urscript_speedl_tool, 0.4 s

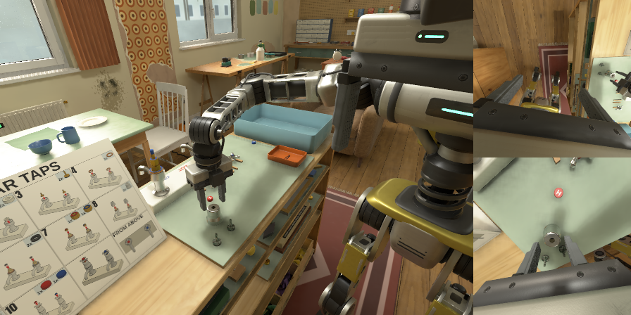R -80 431 516, 0 100 0, 82 0 58, 48. L 152 123 202, 0 100 0, -63 0 78, 110. Base. Camera 513, -2 50 87, 100 4 0

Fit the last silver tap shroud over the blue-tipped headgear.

speedl(in_tool([0.000, 0.002, 0.066, 0.00, 0.00, 0.00]), a=5) # right
rq_move(144) # right
speedl(in_tool([0.000, 0.000, 0.000, 0.00, 0.00, 0.00]), a=5) # left
rq_move(0) # left
set_base([0.000, 0.000, 0.000])
